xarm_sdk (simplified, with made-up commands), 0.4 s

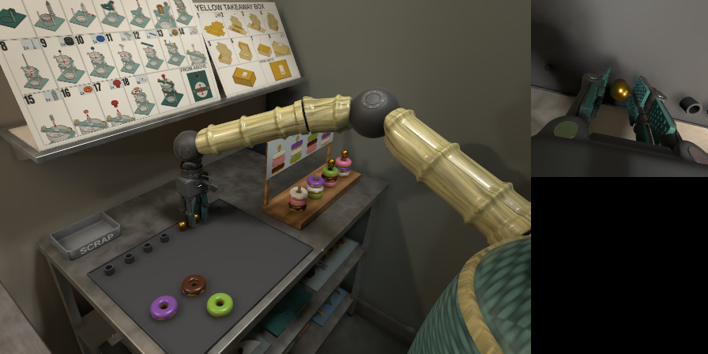R 856 180 30, 0 0 -100, -37 93 0, 38. Base. Camera 30 417 647, 75 -44 -49, -48 -87 4
arm.set_servo_cartesian([856.1, 179.7, 29.6, 179.7, -0.2, -158.3])
arm.set_gripper_position(287)
base.move(0.0, 0.0, 0.0)

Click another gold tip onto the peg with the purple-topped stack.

arm.set_servo_cartesian([855.7, 179.6, 29.3, 179.7, -0.1, -158.3])
arm.set_gripper_position(0)
